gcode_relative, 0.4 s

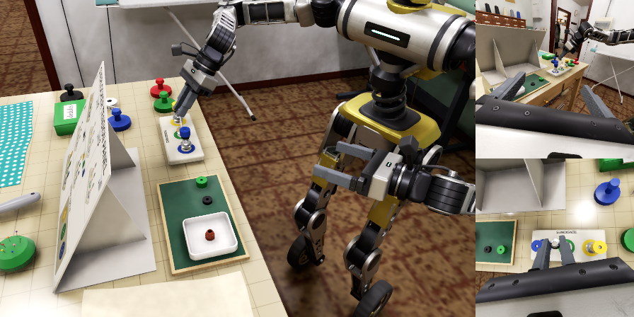R 506 -312 118, 57 -13 -81, -22 -98 0, 19. L 433 121 181, 26 -96 -7, -96 -25 -14, 110. Base. Camera 973 441 656, -52 -58 -63, -75 66 2

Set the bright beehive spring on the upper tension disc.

T1 G91 G1 X-10.6 Y-15.1 Z-7.7 A-0.1 B0.3 C-0.3 S13.5
